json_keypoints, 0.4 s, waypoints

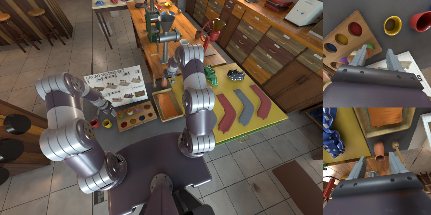R 602 -263 190, 35 -1 -94, 1 100 0, 66. L 456 235 123, 1 0 -100, 59 81 0, 56. Base. Camera 7 -20 845, 47 -14 -87, -30 -96 0
{"right": {"points": [560.7, -262.6, 302.8, 601.8, -306.2, 190.4, 602.5, -220.6, 190.0]}, "left": {"points": [454.7, 235.2, 243.0, 478.1, 265.9, 123.2, 433.4, 204.1, 122.9]}, "base": [0.0, 0.0, 0.000]}

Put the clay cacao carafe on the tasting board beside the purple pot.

{"right": {"points": [560.8, -262.9, 302.7, 601.9, -306.4, 190.2, 602.6, -220.8, 189.9]}, "left": {"points": [443.9, 262.2, 238.8, 478.4, 285.6, 119.0, 411.1, 238.4, 118.6]}}
